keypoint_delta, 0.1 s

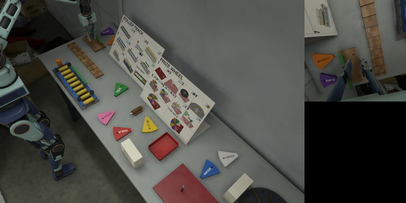R -406 1112 1369, -1 100 -1, -78 -1 -62, 27. Base. Camera 1223, 1 80 59, 100 -1 0

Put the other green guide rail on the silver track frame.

R507504556500499504500501504 B500500500
